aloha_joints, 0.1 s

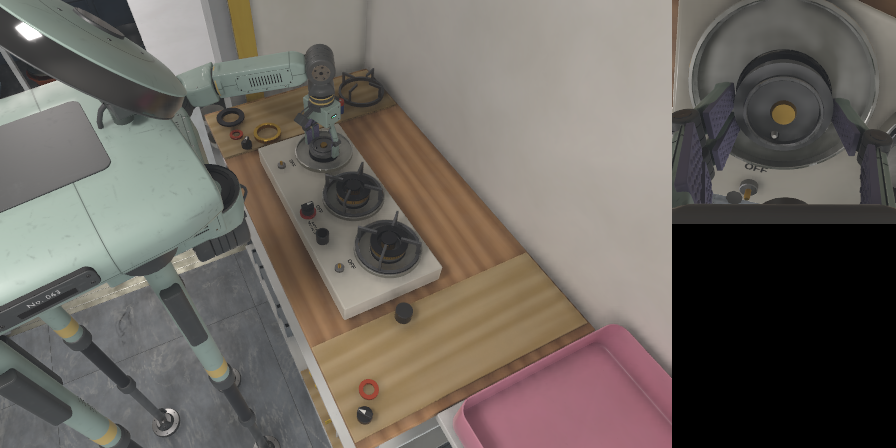R joints -86 97 79 114 79 97 140, 613 207 896, 0 0 -100, 18 -98 0, 76. Torso joints 621. Base. Camera 112 -599 1763, 34 51 -79, 83 -56 -1
[-1.502, 1.701, 1.379, 1.995, 1.376, 1.688, 2.440, 0.64, 0.621, 0.000, 0.000, 0.000]

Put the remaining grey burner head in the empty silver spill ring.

[-1.502, 1.696, 1.386, 1.997, 1.383, 1.683, 2.440, 0.56, 0.621, 0.000, 0.000, 0.000]
